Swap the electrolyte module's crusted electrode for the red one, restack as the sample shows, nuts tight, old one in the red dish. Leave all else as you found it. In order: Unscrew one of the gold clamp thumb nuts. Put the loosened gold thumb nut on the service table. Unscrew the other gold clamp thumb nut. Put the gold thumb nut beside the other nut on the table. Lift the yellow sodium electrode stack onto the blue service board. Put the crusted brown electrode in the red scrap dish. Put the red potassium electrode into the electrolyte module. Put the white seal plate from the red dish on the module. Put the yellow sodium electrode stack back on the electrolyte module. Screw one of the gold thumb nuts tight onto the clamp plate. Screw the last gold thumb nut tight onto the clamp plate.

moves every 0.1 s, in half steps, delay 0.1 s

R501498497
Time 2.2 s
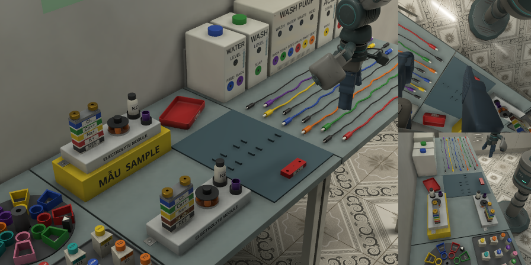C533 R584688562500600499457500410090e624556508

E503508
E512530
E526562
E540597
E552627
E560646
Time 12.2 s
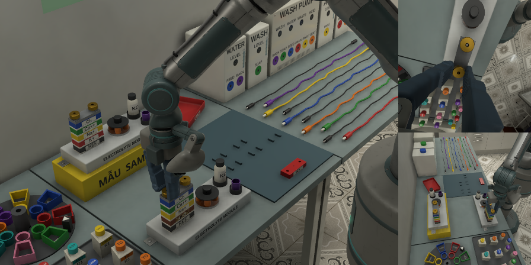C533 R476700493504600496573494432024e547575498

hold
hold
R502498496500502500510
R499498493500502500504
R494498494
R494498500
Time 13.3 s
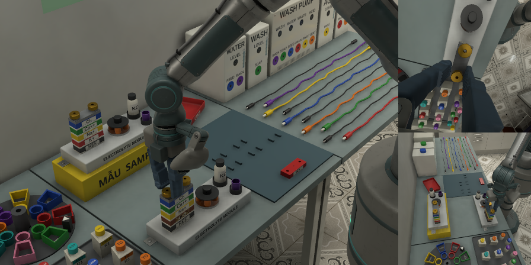C533 R478700495504600496573494432028e548574499

R468496456
R464498468
R480500497
R512498530
R538496547
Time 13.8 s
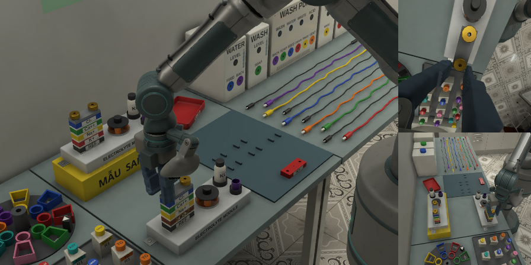C533 R473700489504600496573494432028e545576496

R539496537
R524496507
R492498472
R469498454
R466498468
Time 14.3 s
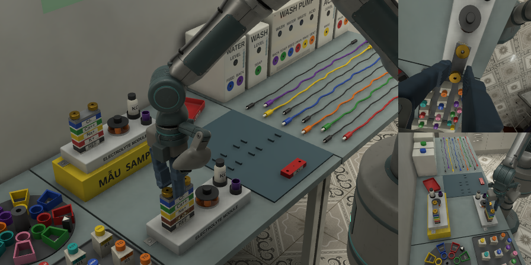C533 R478700493504600496573494432029e548573498

R480498497
R512496530
R538496547
R539496537
R524496507
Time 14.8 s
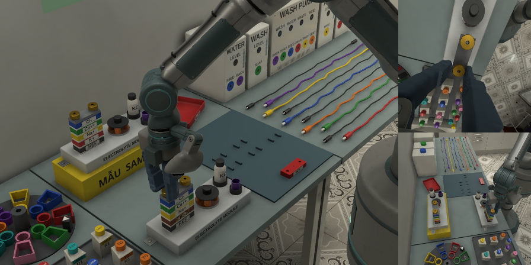C533 R477700493504600496573494432028e547574498

R492498472
R469498454
R465498467
R480500497
R512498530
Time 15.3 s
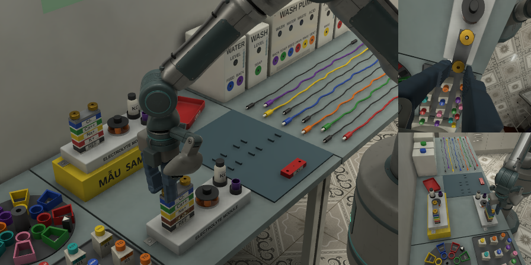C533 R474700489504600497573495432028e546576496

R538496547
R539496537
R524496507
R493498473
R469498454
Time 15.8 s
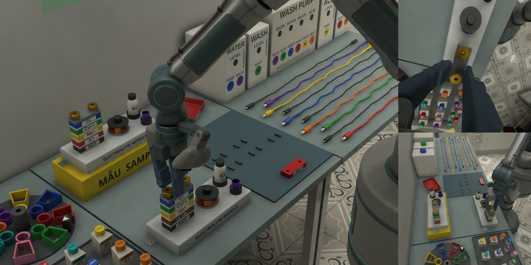C533 R479700495504600496573494432028e549573499

R466498469
R480498497
R512498530
R538496547
R539496537
